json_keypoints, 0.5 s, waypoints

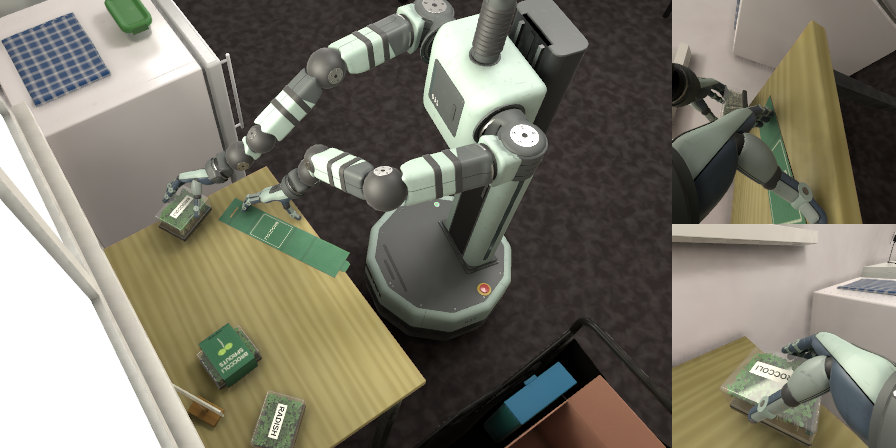R 782 -80 82, 60 50 -63, 64 -77 -1, 81, tips 12 -11 103, 17 83 106, 3 83 105, -11 84 102. L 569 -27 -3, 21 26 -94, -81 58 -2, 81, tips 13 31 89, 18 -110 90, 3 -110 91, -11 -111 88. Base. Camera 701 790 1297, -18 -48 -86, -94 35 0
{"right": {"points": [710.6, -140.1, 156.9, 750.4, -41.5, 82.0, 814.4, -119.1, 81.4], "thumb": [12.2, -11.1, 103.0], "index": [17.3, 83.1, 106.1], "middle": [3.0, 82.7, 105.2], "ring": [-10.5, 83.5, 102.3]}, "left": {"points": [542.8, -58.2, 109.7, 527.8, 2.6, -4.4, 609.4, -56.2, -2.1], "thumb": [13.4, 31.2, 88.7], "index": [17.9, -109.9, 90.2], "middle": [3.2, -110.5, 90.6], "ring": [-10.8, -111.2, 87.5]}, "base": [0.0, 0.0, 0.000]}

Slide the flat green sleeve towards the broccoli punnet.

{"right": {"points": [711.1, -141.0, 156.7, 755.4, -47.9, 81.7, 810.4, -114.5, 81.2], "thumb": [11.7, 1.0, 106.1], "index": [17.6, 77.1, 107.9], "middle": [3.4, 76.7, 105.2], "ring": [-10.5, 82.4, 102.5]}, "left": {"points": [540.1, -35.0, 114.8, 524.1, 27.4, 1.8, 605.3, -32.0, 2.3], "thumb": [13.4, 30.9, 89.4], "index": [24.1, -107.9, 91.1], "middle": [3.3, -110.6, 90.4], "ring": [-10.6, -110.9, 88.0]}}
